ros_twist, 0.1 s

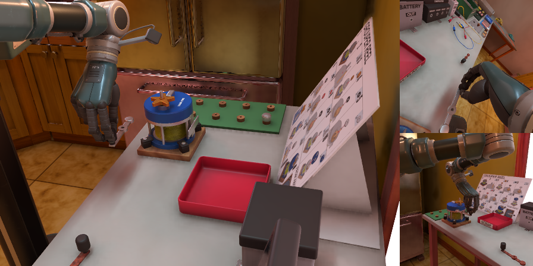R 379 -269 140, 0 0 -100, -13 -99 0, 14, tips 15 31 124, 24 61 125, 6 59 125, -10 42 57, -22 41 51. Base. Camera 641 -951 554, -10 85 -52, 99 8 -6

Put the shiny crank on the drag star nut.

twist: {linear: {x: 0.090, y: 0.092, z: 0.147}, angular: {x: -0.07, y: -0.03, z: -0.08}}
gripper: {position: 0.001}
thumb: {thumb_x: 0.000, thumb_y: 0.000, thumb_z: 0.000}
index: {index_x: 0.000, index_y: 0.000, index_z: 0.000}
middle: {middle_x: 0.000, middle_y: 0.000, middle_z: 0.000}
ring: {ring_x: 0.000, ring_y: 0.000, ring_z: 0.000}
little: {little_x: 0.000, little_y: 0.000, little_z: 0.000}
cmd_vel: {linear: {x: 0.000, y: 0.000}, angular: {z: 0.00}}
